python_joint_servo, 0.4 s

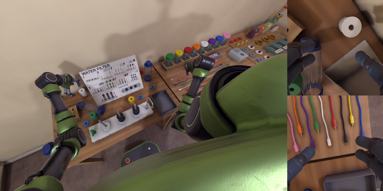R joints 49 11 119 17 -93 138, 401 -581 194, -5 -24 -97, -100 9 3, 61, tips 0 -39 145, 12 38 146, -12 38 146. L joints 4 31 81 30 -78 130, 714 219 154, 12 3 -99, 69 -72 6, 61, tips 0 40 146, 12 -38 146, -12 -38 146. Torso joints 661. Base. Camera 94 -31 830, 45 -23 -87, -45 -89 0
right.servo_j([0.859, 0.196, 2.074, 0.304, -1.618, 2.400])
right.gripper.move(0.061)
right.move_thumb(0.000, -0.039, 0.145)
right.move_index(0.012, 0.038, 0.146)
right.move_middle(-0.012, 0.038, 0.146)
left.servo_j([0.078, 0.542, 1.408, 0.518, -1.370, 2.269])
left.gripper.move(0.061)
left.move_thumb(0.000, 0.040, 0.146)
left.move_index(0.012, -0.038, 0.146)
left.move_middle(-0.012, -0.038, 0.146)
torso.move(0.661)
base.move(0.000, 0.000, 0.000)

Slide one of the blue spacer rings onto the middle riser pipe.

right.servo_j([0.860, 0.195, 2.076, 0.305, -1.619, 2.399])
right.move_thumb(0.000, -0.040, 0.145)
right.move_index(0.012, 0.039, 0.146)
right.move_middle(-0.012, 0.039, 0.146)
left.servo_j([0.016, 0.638, 1.087, 0.436, -1.119, 2.108])
left.move_middle(-0.012, -0.039, 0.146)
